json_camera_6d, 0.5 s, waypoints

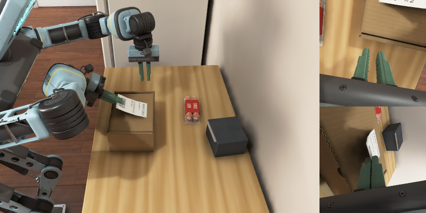R -147 -19 1056, 86 38 34, 51 -65 -57, 0. L -55 -113 1150, 3 85 53, -100 2 3, 14. Base. Camera 1623, 0 -75 -66
{"right": {"position": [-0.147, -0.019, 1.056], "rotation": [-0.001, -0.661, 0.751, 0.509, -0.647, -0.568], "gripper": 0.000}, "left": {"position": [-0.055, -0.113, 1.150], "rotation": [-0.017, 0.528, -0.849, -0.999, 0.016, 0.031], "gripper": 0.014}, "base": [0.000, 0.000, 0.000]}

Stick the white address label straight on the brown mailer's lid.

{"right": {"position": [-0.158, 0.001, 1.067], "rotation": [-0.008, -0.661, 0.750, 0.482, -0.660, -0.577], "gripper": 0.000}, "left": {"position": [-0.060, -0.060, 1.105], "rotation": [-0.010, 0.528, -0.849, -0.999, 0.021, 0.024], "gripper": 0.014}, "base": [0.000, 0.000, 0.000]}
